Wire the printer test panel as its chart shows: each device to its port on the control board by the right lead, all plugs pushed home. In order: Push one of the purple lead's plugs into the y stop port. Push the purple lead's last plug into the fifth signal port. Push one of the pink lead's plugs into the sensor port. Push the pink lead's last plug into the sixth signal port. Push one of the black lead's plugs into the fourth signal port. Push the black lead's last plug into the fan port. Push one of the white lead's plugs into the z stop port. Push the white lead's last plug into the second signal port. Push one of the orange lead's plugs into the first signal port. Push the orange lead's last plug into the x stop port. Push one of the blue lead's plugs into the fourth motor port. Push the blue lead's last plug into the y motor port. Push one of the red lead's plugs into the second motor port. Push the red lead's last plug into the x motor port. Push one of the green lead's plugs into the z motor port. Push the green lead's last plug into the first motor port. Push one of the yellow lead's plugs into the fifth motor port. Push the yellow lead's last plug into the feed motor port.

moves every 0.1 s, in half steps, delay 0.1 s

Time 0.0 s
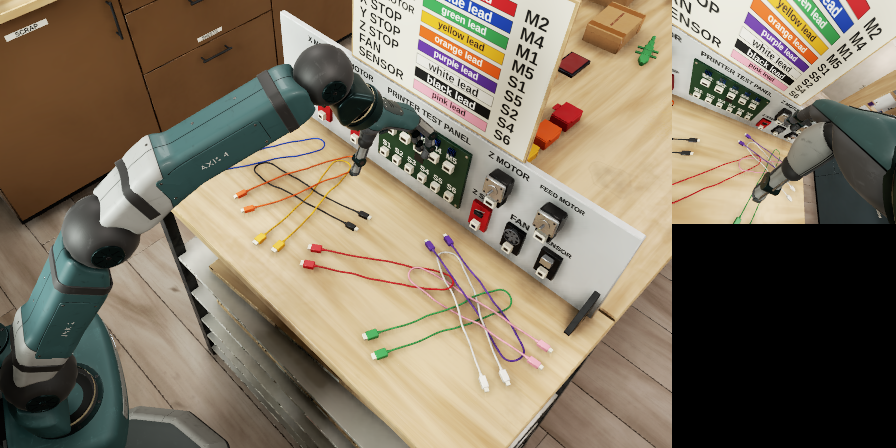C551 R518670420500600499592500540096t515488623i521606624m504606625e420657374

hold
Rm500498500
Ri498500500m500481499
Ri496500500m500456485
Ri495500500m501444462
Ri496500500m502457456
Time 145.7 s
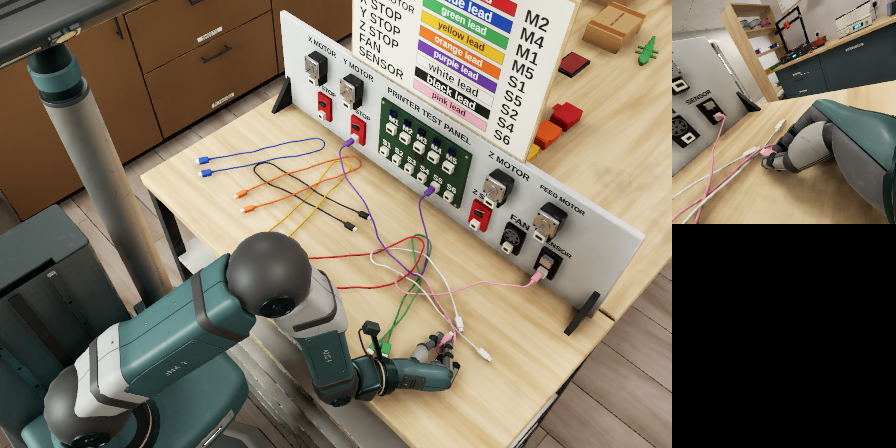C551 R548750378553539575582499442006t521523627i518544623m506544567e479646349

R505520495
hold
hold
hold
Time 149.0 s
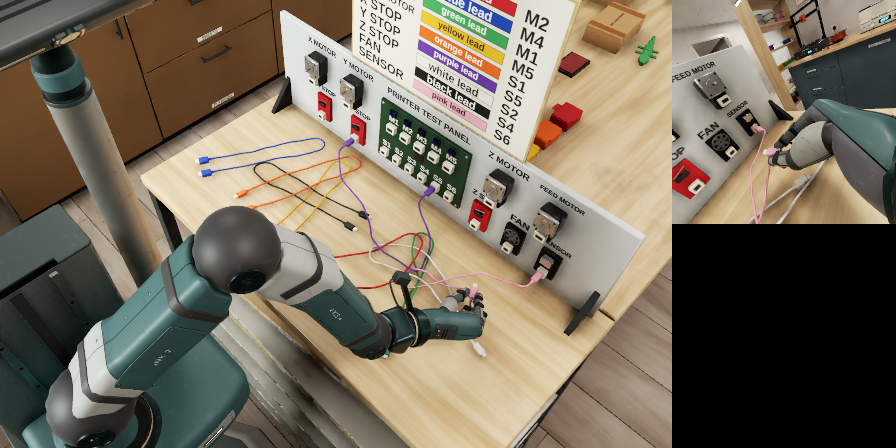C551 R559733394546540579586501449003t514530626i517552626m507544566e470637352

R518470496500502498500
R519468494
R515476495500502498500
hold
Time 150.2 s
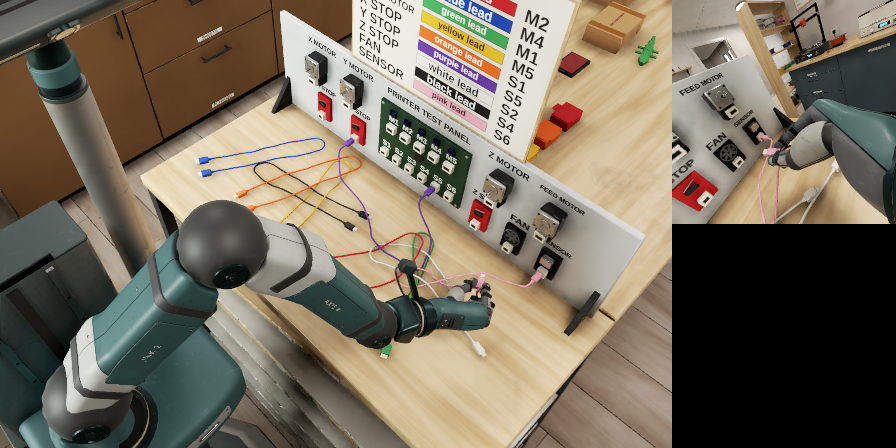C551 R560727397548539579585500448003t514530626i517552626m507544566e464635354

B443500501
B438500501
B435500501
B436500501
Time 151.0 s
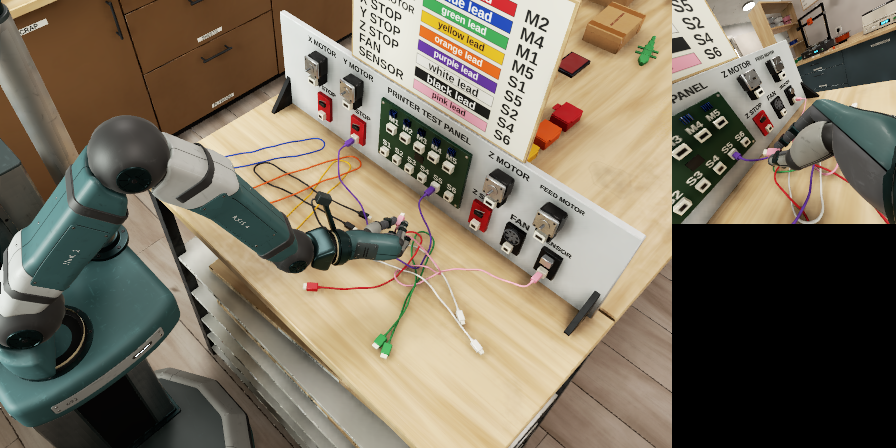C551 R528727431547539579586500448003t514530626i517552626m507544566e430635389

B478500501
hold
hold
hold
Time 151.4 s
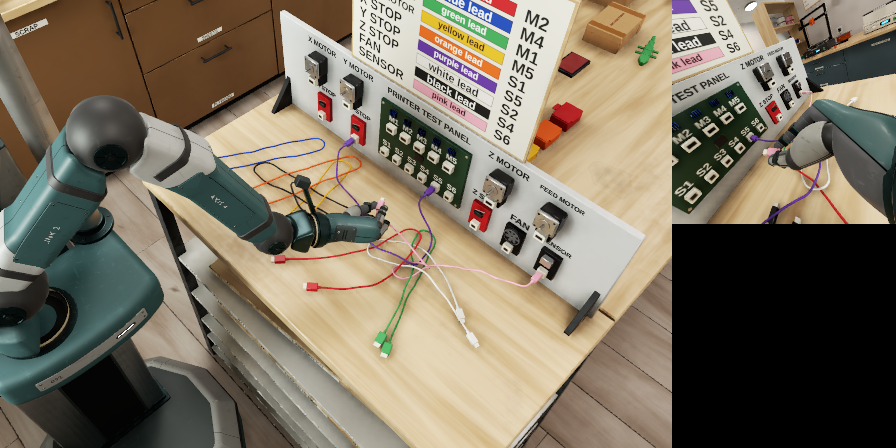C551 R518726440547539579586500449003t514531626i517552626m507544566e423635396

hold
hold
hold
R511500485500502500500
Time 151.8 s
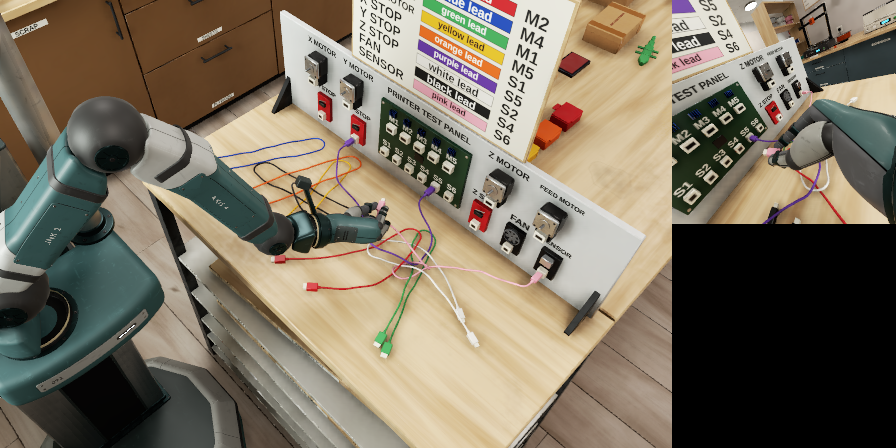C551 R519726440547539579586500449003t514531626i517552626m507544566e423635396

R525500472500506500500
R543500454500510500500
R558498438500514500500
R567500424500516500500
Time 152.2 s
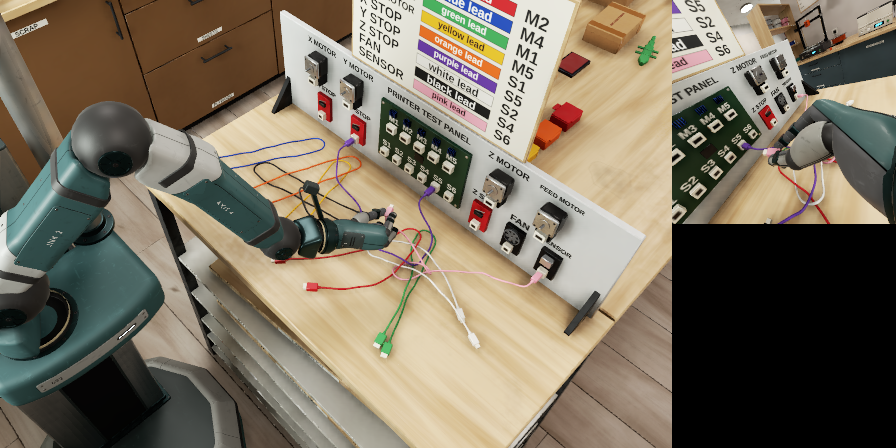C551 R522727436550539577584500446003t514530626i517552626m507544566e425636394

R572500417500516500500t502516496i502489496
R575500414500516500500t502517496i502488496m500500499
R577498414500516500500t502518495i502486495
R575498414500516500500t502518495i502485494m500500498
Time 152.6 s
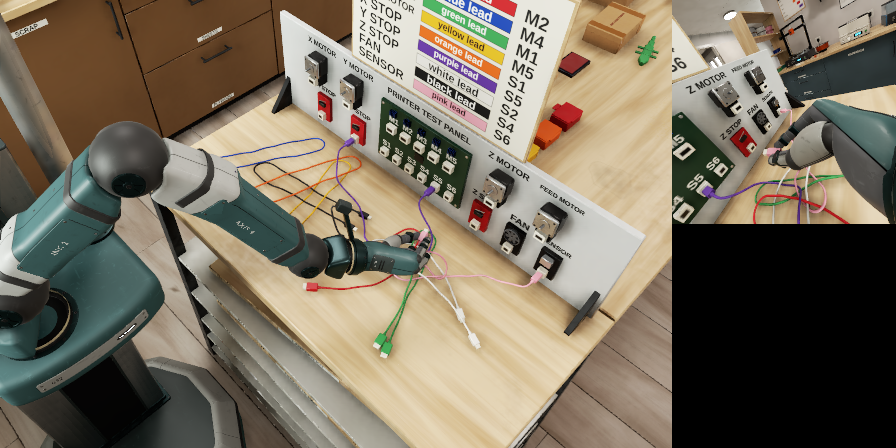C551 R539726419559539571577500436003t514531626i517553626m507544566e431640389

R575498414500514500500t502519495i502483494
R570500417500514498500t503521494i503482493m500500498
R563500425500512498500
R547500443500510500500
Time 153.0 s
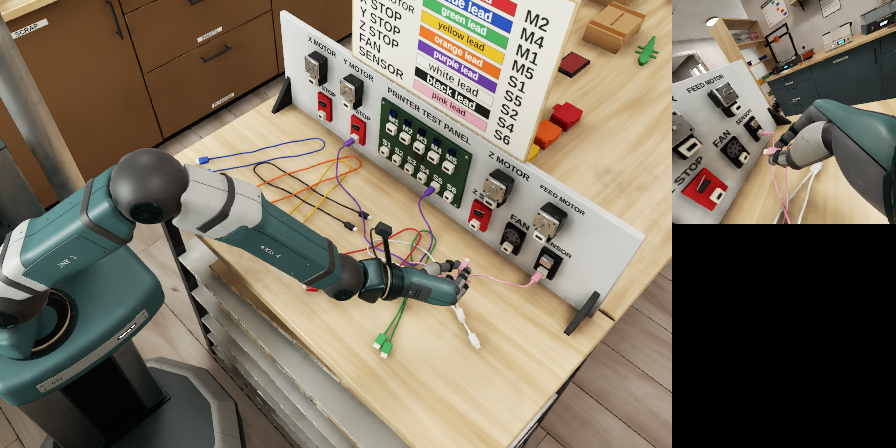C551 R554726404565539565571500429002t514532626i516553626m507545564e437647383

R530498461
R513498477t502519494i503484494m500501500
R504500489t502515496i502488496
Rt502514496i502489496m500500501
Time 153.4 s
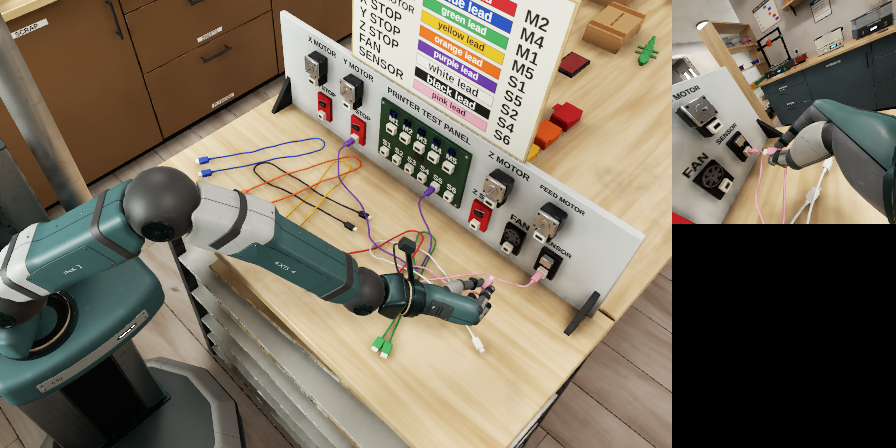C551 R563726394569539561567500425002t514531626i517552626m507545563e440651380

R500500498500500500500i500489496m500499502
hold
Ri501491497m500500502 B496500500
R500498500 B486500500
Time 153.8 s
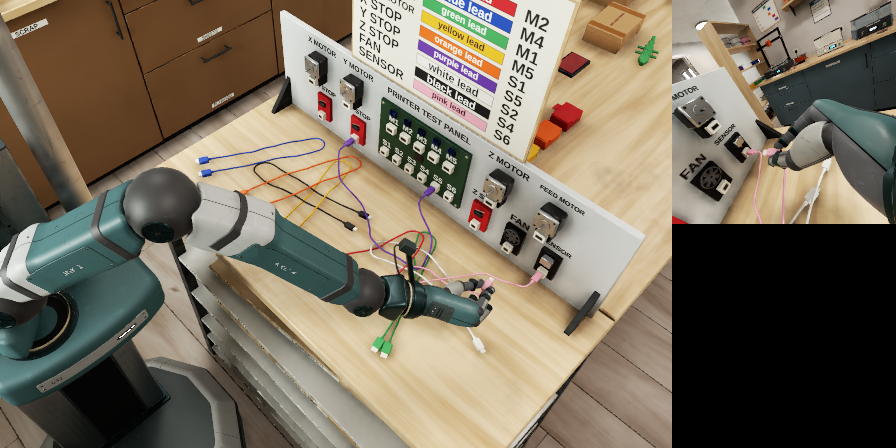C551 R563726394569539561566500425003t514530626i517551625m507544564e441651380

B473500499
B461500499
B450500499
B442500498
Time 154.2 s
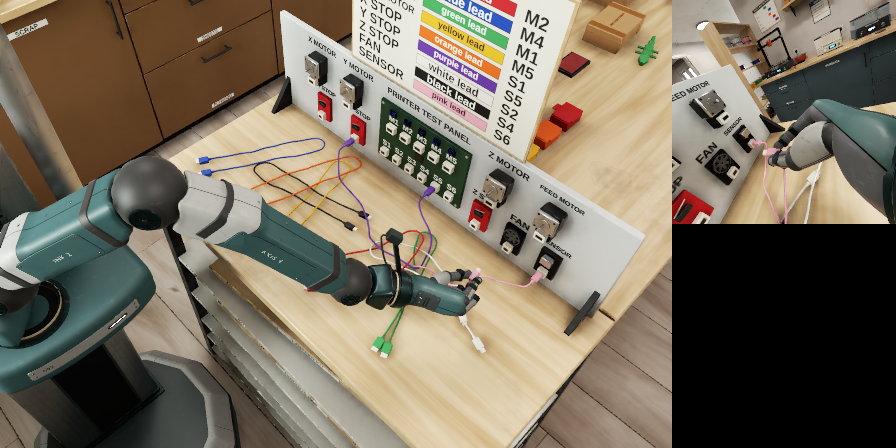C551 R558726399569539561566500425003t514530626i517551626m507545566e433651387

B437500498
B435500498
B436500498
B441500498
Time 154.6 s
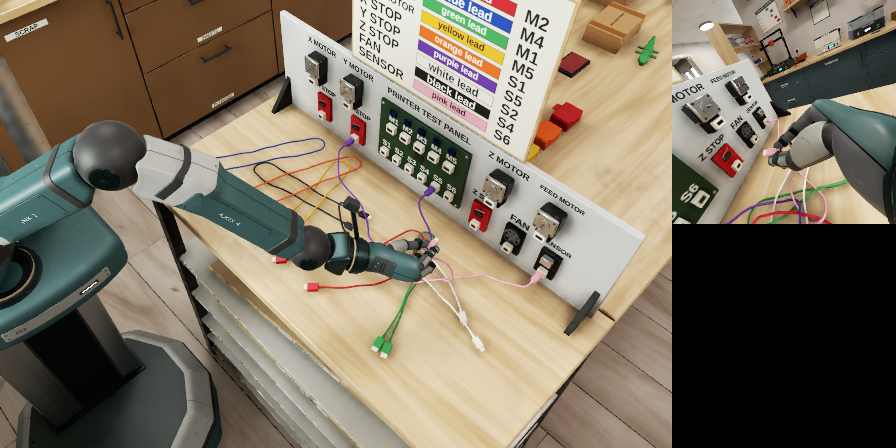C551 R538726418569539561566500425003t514530626i517551626m507545566e416651405

B449500498
B460500498
B471500499
B485500500
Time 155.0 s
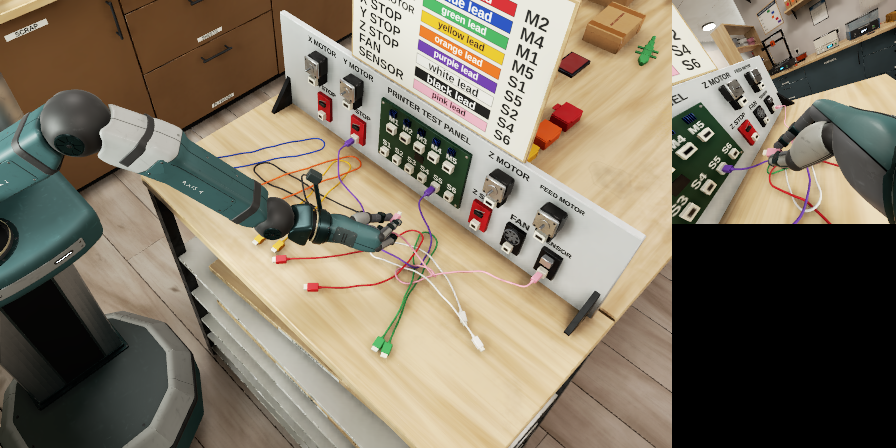C551 R523726433569539560566500424003t514530626i517552626m507545566e400651420

hold
hold
hold
hold
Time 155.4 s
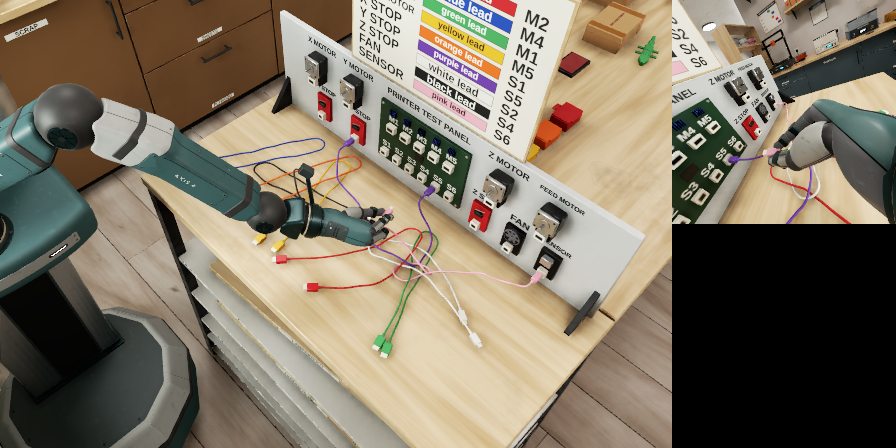C551 R521726435569539560565500424003t514530626i517552626m507545566e398651423

R519502502502500502500
R543506501505502505500
R573512505508502508500
R590516509508502510500t503517496i501489496
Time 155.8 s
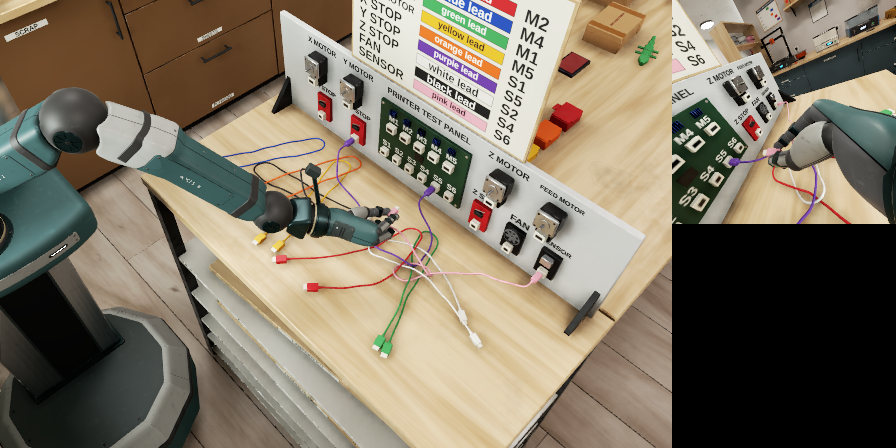C551 R525727436569539561565502424003t514530626i517552626m507545566e400654423

R586522520506500509500t503518496i501488496m500500499
R571526527505498505500t504519495i502487495m500500498
R551520528502498502500t504520495i503486495
R533512521500498500500t503521494i503484494m500500498
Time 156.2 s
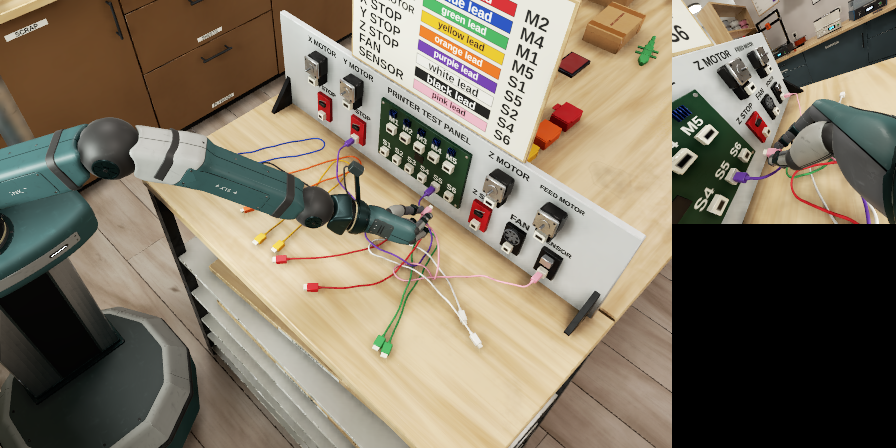C551 R541731440567541562565510424003t514530626i517552626m507545565e408671425

R524504517500498498500i502482493
R520500516t503518495i499484494
Rt505515496i498488495
R503500503500500500500t505514497i501490497m500500501
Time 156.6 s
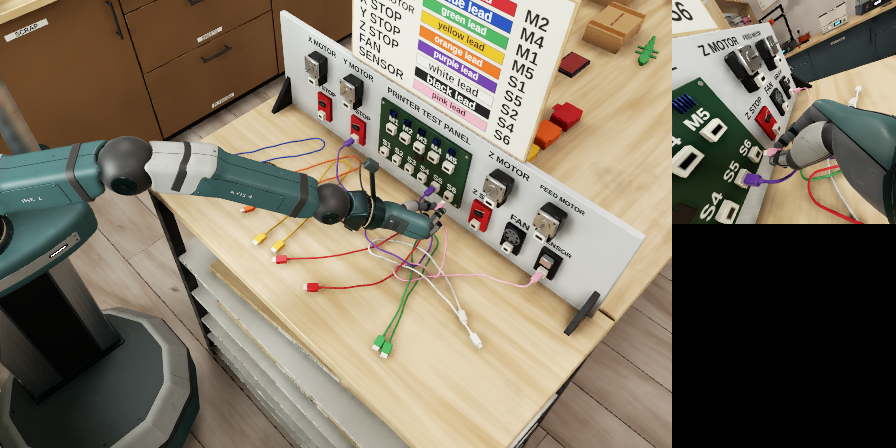C551 R548733445565541564566510426002t513531626i517552626m507545563e411682426

Ri497490496m500500502
R500500500i500491497
Ri501492497m500500502
hold
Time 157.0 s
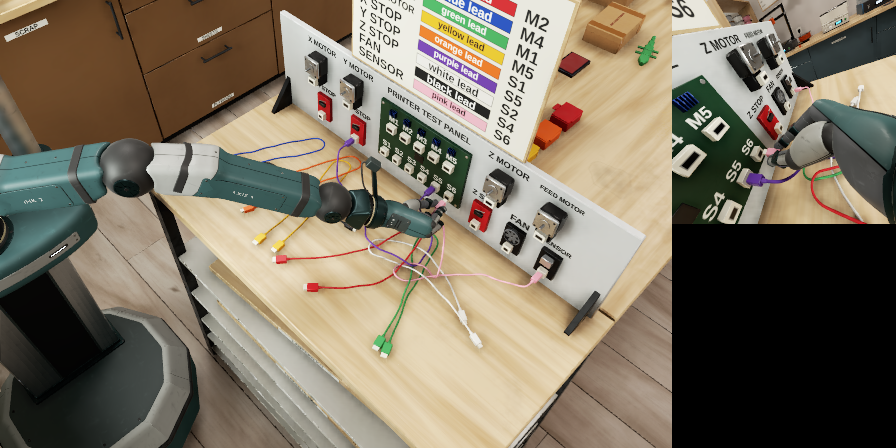C551 R549733446565541564566510426004t515529627i517551625m507545564e411683427

hold
hold
hold
R498498500
hold
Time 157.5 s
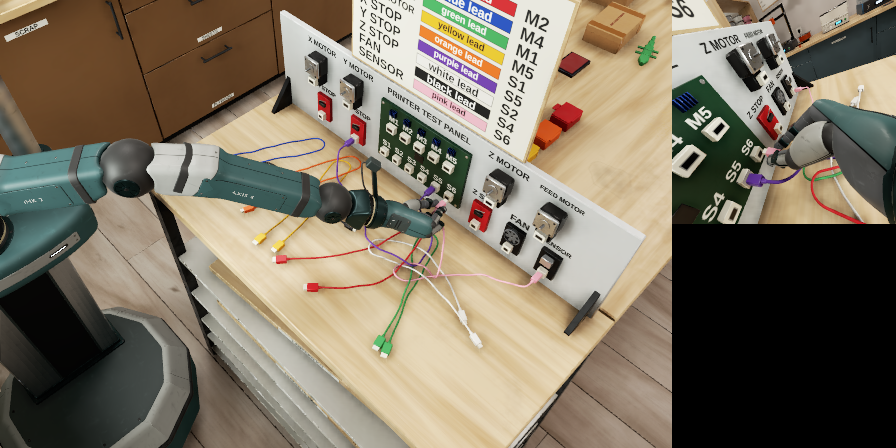C551 R549733445565541564566510426004t515529627i517551625m507545566e411683427

hold
hold
R499498504t501517496
R495498507
R497498507500500500500
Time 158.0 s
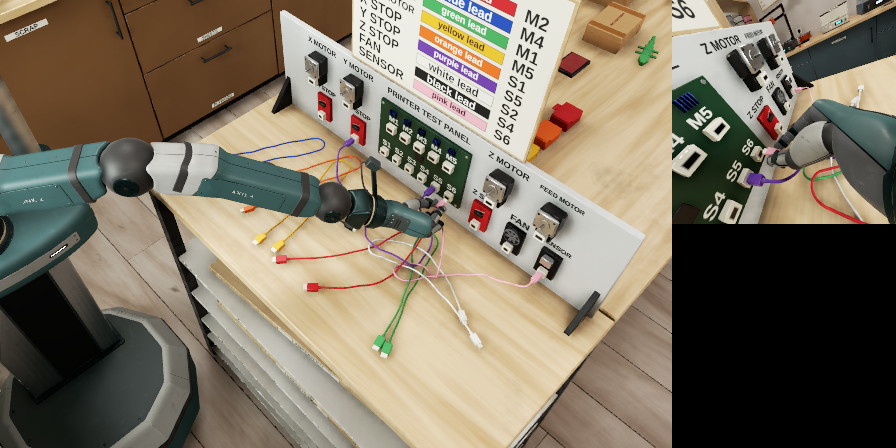C551 R548733446565541564566510426004t515529627i517551625m507545566e411682427

R501500504
R503500503500500500500
R502500502
R502500502
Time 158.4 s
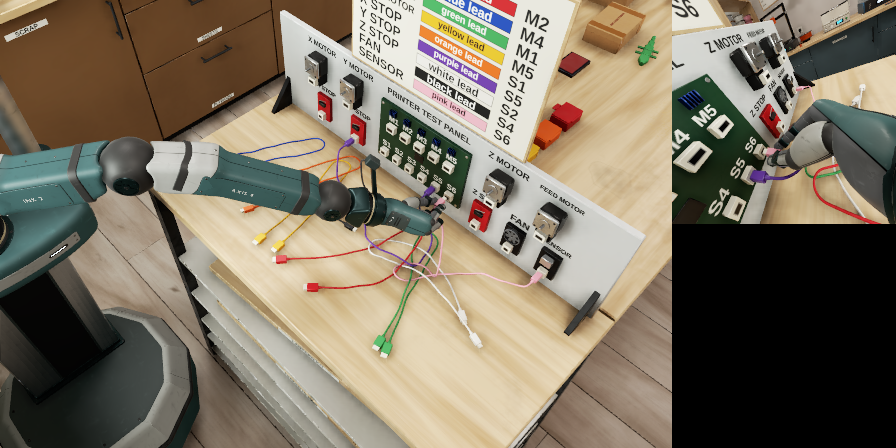C551 R548733447565541565567510426004t515529627i517551625m507545566e411682427

hold
hold
hold
hold
R502500502
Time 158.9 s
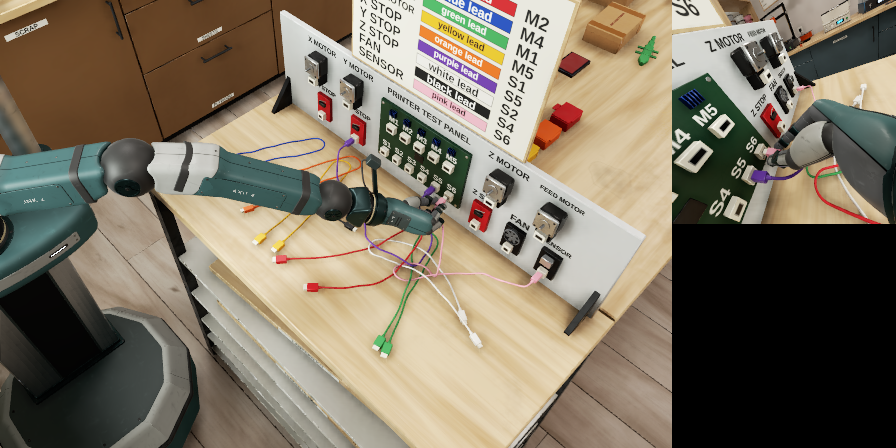C551 R549733447565540565567510426004t515529627i517551625m507545566e411683427

hold
R500500502500500500500
Rt501516496
hold
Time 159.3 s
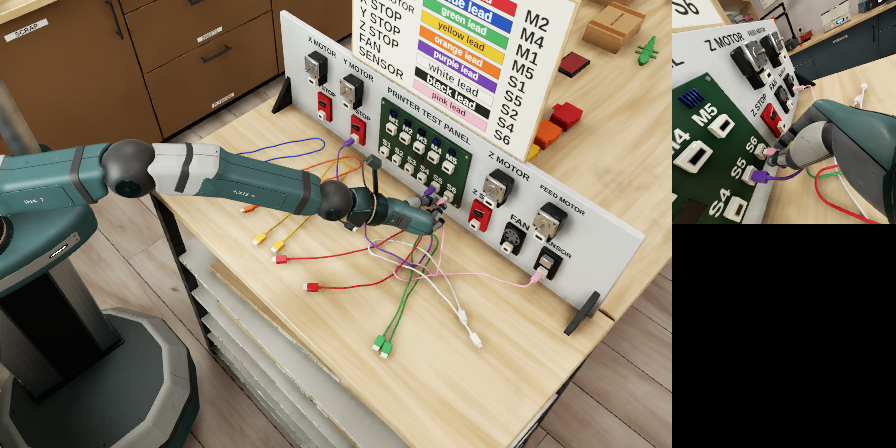C551 R549733447565541565567511426003t514530627i517551625m507545566e411684427

Rt502518495i502491497
Rt502519495i502490497m500500499
Rt502520495i502488496m500500498
Rt502521494i502486495
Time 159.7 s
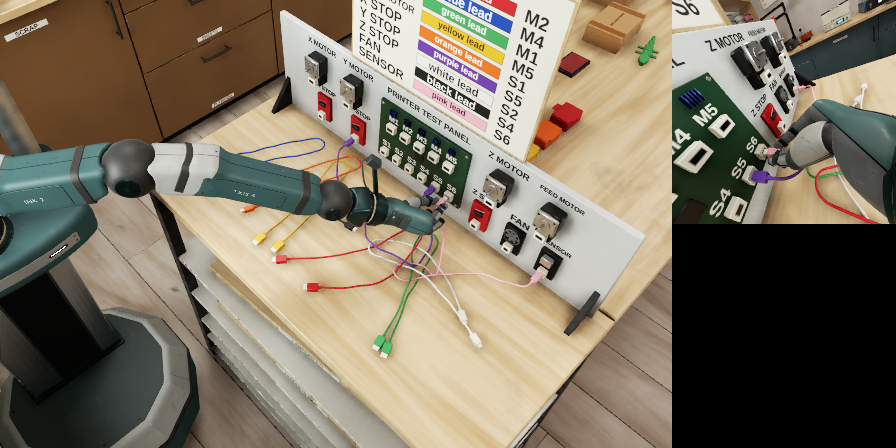C551 R549733447565540565567510426003t514531626i517552626m507545565e411684427

Rt502517496i501488496m500500498
R500500498t503514496i502490496m499500500
R497498495498500498500i501489496m500500501
R496500493
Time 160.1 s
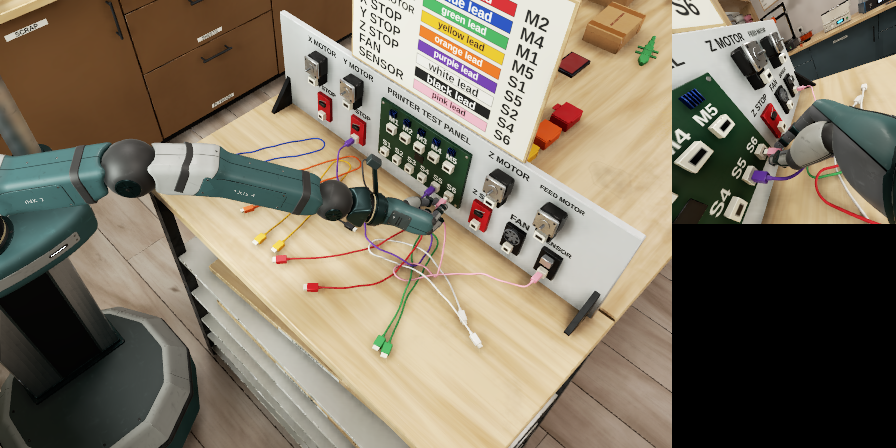C551 R549733447565541565567510426003t513531626i517552626m506545564e411684427

R499502494i501491497m500500502
R502504498
R504502501
hold
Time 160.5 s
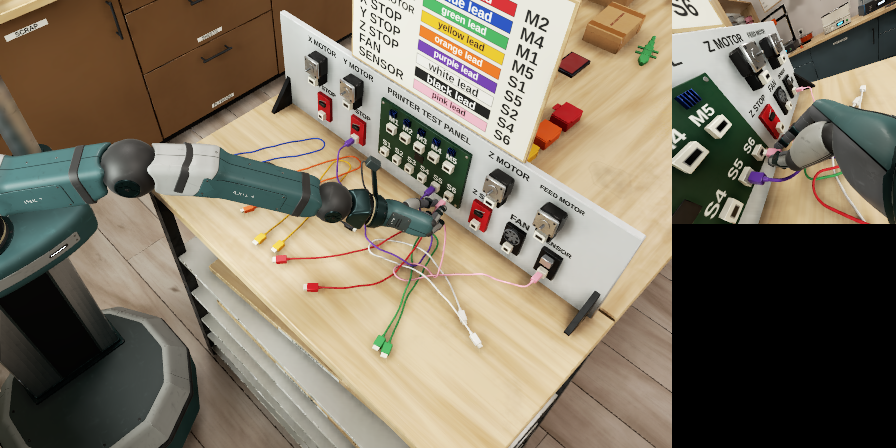C551 R549733446565541564567509426003t514530626i517551625m506545566e411683427

R502500502
R502500502
hold
hold
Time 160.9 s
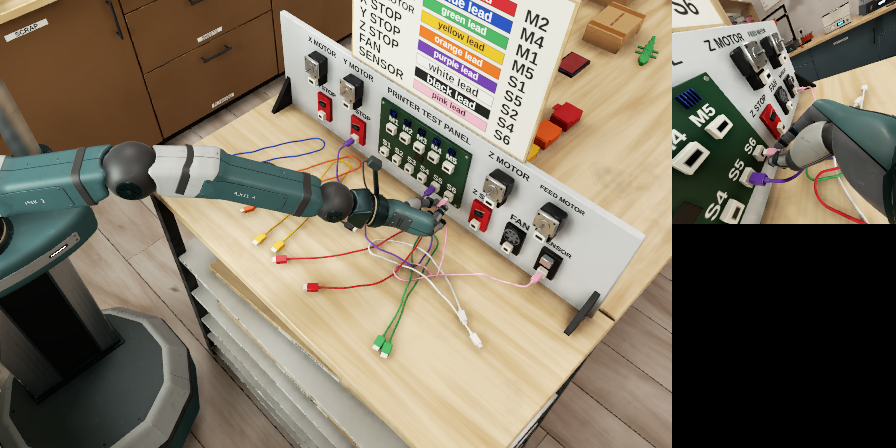C551 R549733447565541564567509426003t514530626i517551625m506545566e411685427

hold
R500500502502500502500t502517496
R503498503505502503500i501490497
R503498503505502503500i502490497m500500499
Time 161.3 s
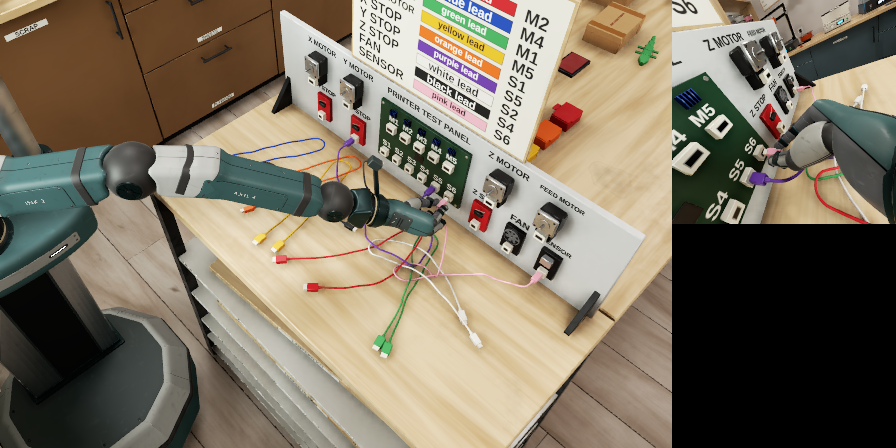C551 R549733447565541564567511426003t513530626i517551626m506545566e411685427

R503498505505502503500t503518495i502488496
R506498507503500503500t504519495i502486495m500500498
R506498507503500503500t505520494i503484494m500500498
R506498507t506522494i503483494
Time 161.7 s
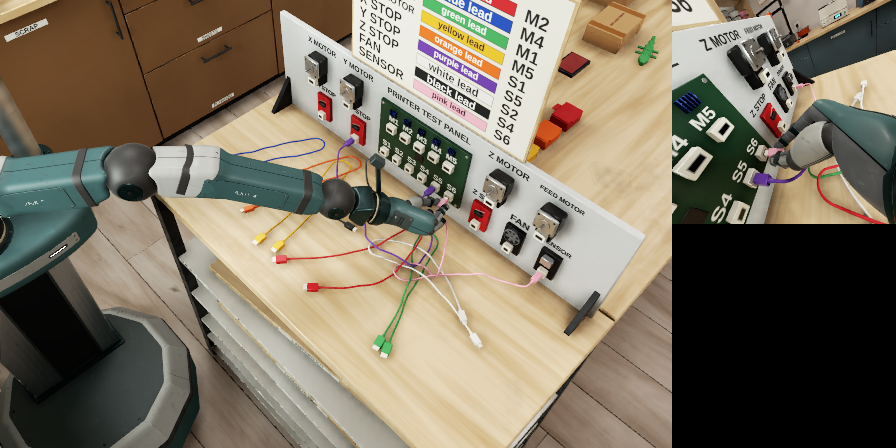C551 R550733447564541565566514426002t512532626i516552626m506545564e411686427

R506496507502500502500t506523493i503482492
R506498507502500502500i498481491
R504498509502500502500t509520494i498480491
Rt512519495i502480492
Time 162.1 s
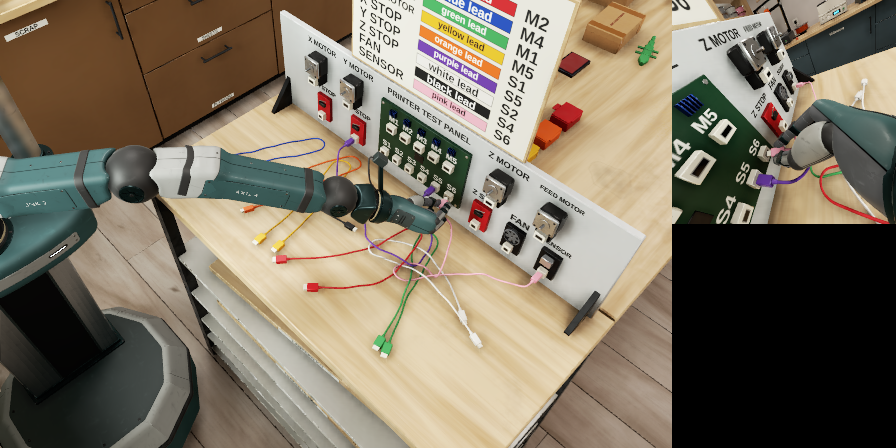C551 R550732448564540565565517426000t508535625i518553626m506545563e411687428

hold
R503502505t514518495
hold
Rt515520494
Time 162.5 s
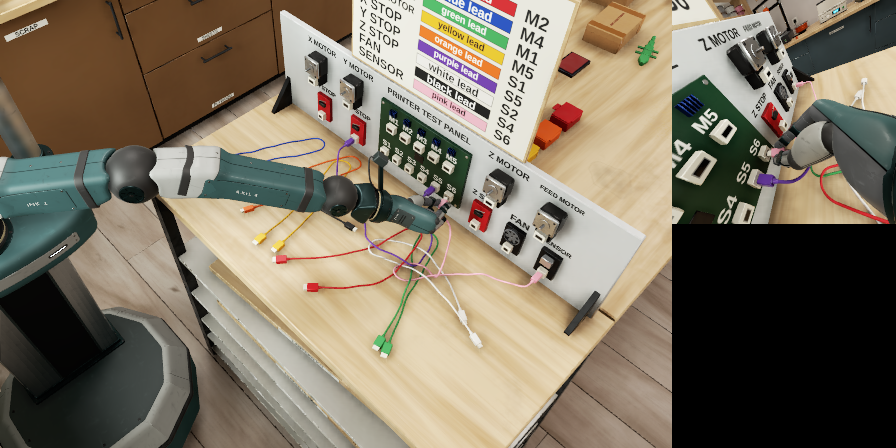C551 R550732448564540565565517426000t508535625i516553626m506545563e411688428

hold
R503500503
R496500493494498493500t514519494i503481493
R490498484489498488500
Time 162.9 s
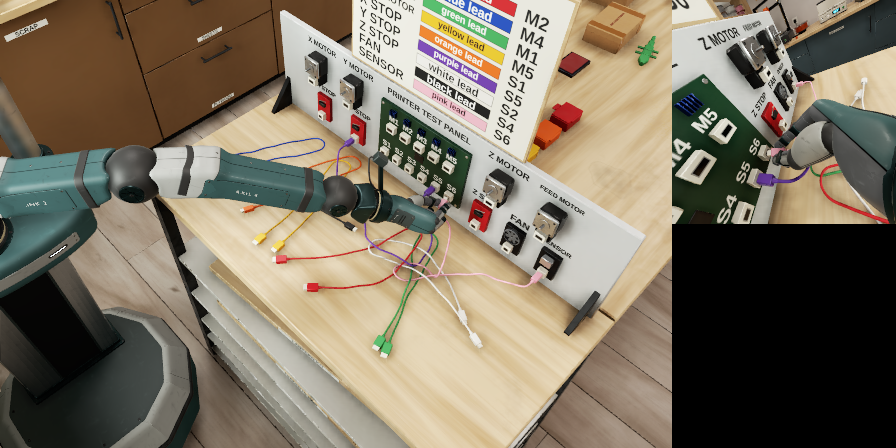C551 R550733448564541565565516426000t509534625i516553626m506545563e411688428

R492498483490498492500
R497498488t510520494i499481492
R501500494t506515496i496485494
R503500497t505512497i497488496
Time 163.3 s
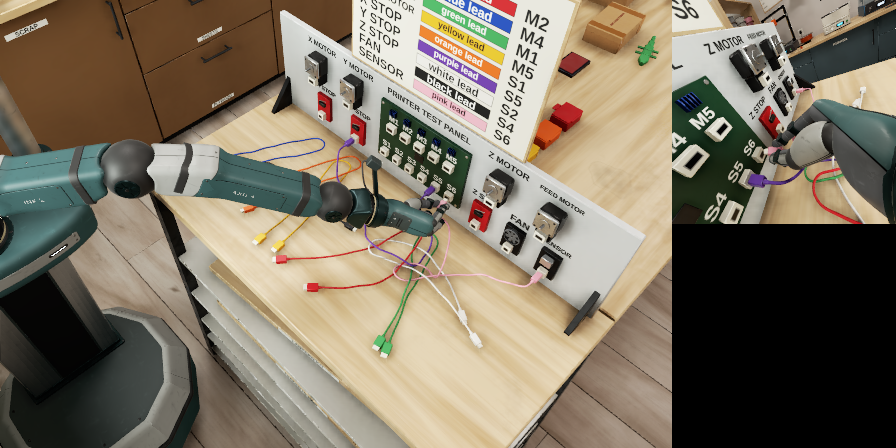C551 R549732446565541564567509426001t514532626i519553626m506545563e411683427

R504500499i502490497m500500501
R502498502t502515496m500500502
R501500504
hold
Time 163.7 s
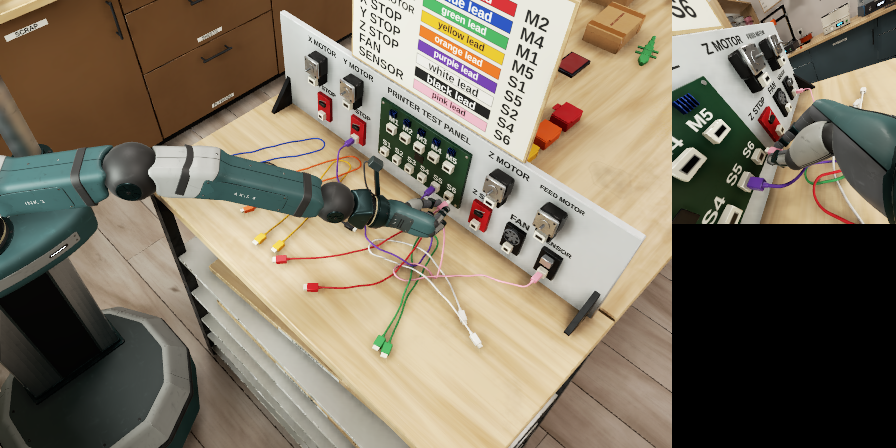C551 R550732445565541564567509426003t516531626i517552626m506545564e411685427

R498500502
hold
hold
R500500500
hold
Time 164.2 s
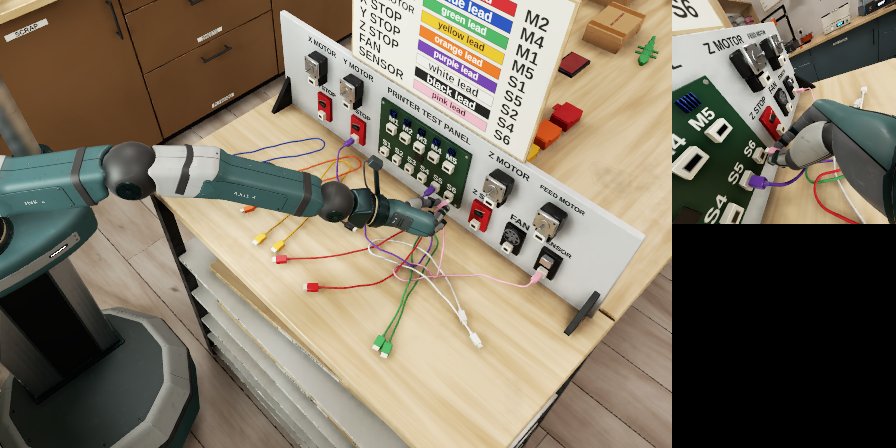C551 R550732446565541564567509426003t515531626i517553626m506545565e411685427

R502500502
hold
hold
Rt501514496m500499501
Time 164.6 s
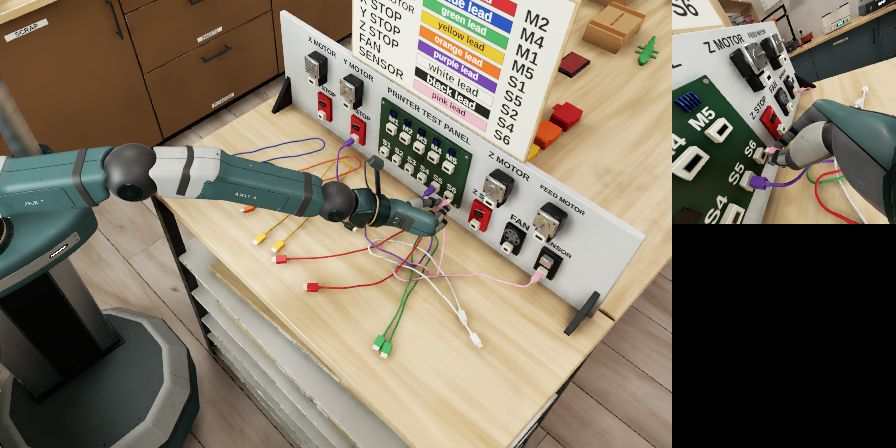C551 R550733446565541564567509426003t515531626i517553626m506545565e411686427

hold
hold
R500500502
R502500502
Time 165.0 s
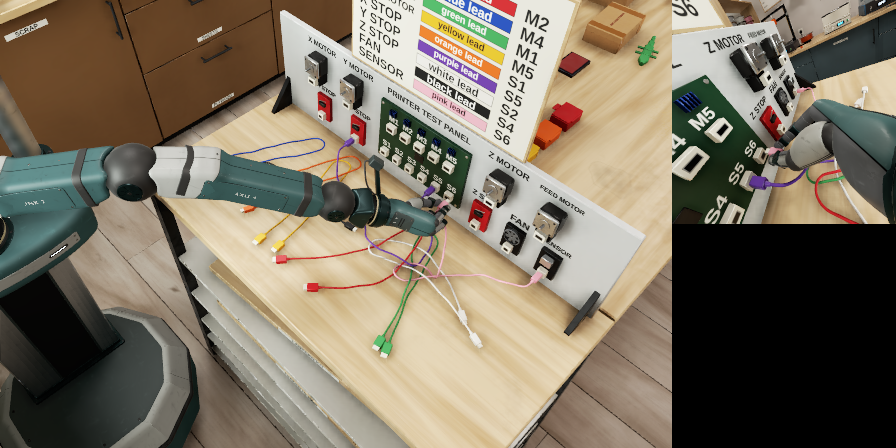C551 R550732446565541564567509426002t514531626i517553626m506544566e411686427

hold
hold
hold
R500498502
hold
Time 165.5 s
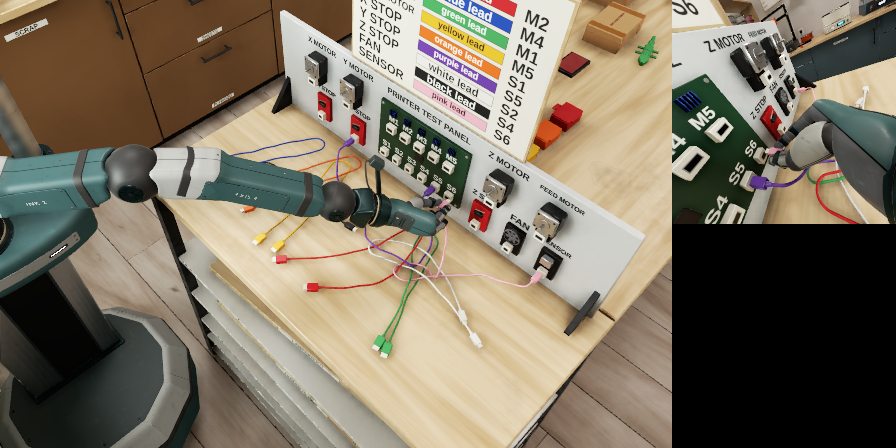C551 R550733446565541564567509426002t513531626i517553626m506544566e411686427

hold
hold
hold
R498500498500500498500
R495500495497500497500
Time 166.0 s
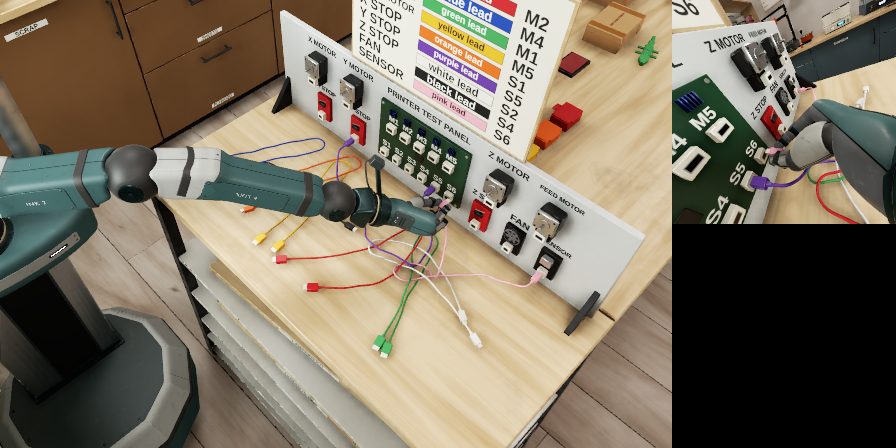C551 R550732446565541564567509426002t513531626i517553626m506544566e411687427

R493500497
R493500504
R497500507t504514497i501489496
R501498506500500500500
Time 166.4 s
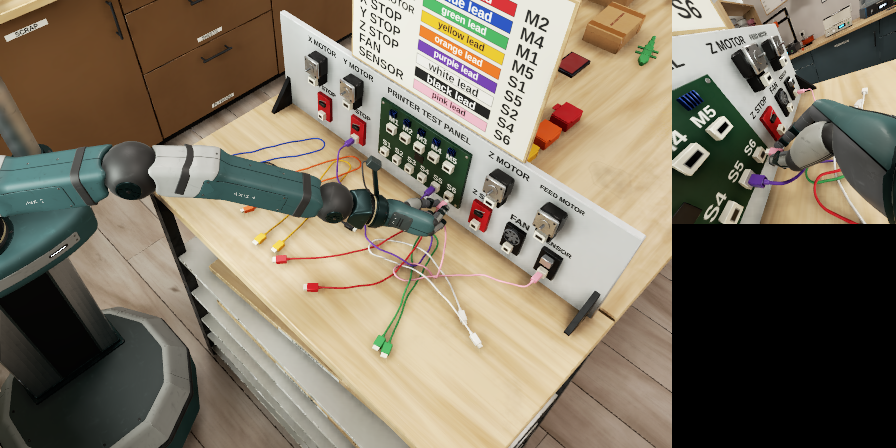C551 R549732446565541564567507427002t513531626i517553626m506544566e411684427

R503500503
hold
R500500502500500500500
hold
